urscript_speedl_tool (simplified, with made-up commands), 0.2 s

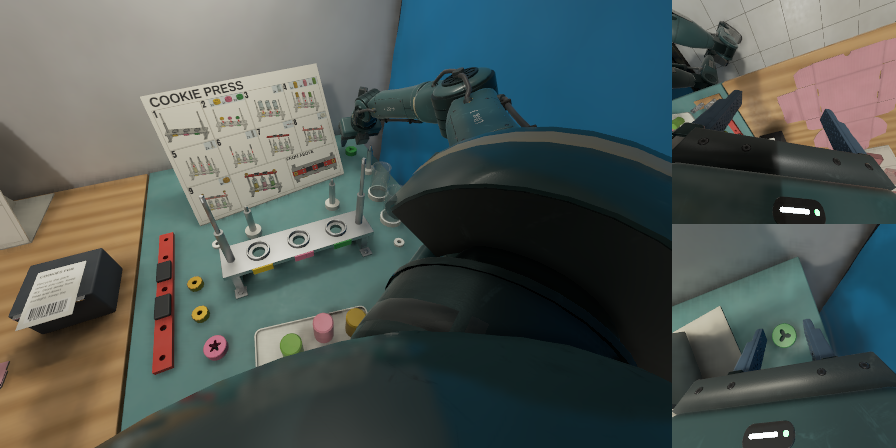R 54 457 792, -15 80 58, 97 -1 25, 52. L -526 207 -99, 0 100 0, -99 0 16, 110. Base. Head -52 47. Camera 503, 0 73 68, 100 0 0

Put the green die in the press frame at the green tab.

right: speedl(in_tool([-0.004, 0.002, 0.006, 0.00, 0.00, 0.00]), a=5)
right: rq_move(134)
left: speedl(in_tool([0.000, 0.000, 0.000, 0.00, 0.00, 0.00]), a=5)
left: rq_move(0)
set_base([0.000, 0.000, 0.00])
set_head([0.00, 0.00])
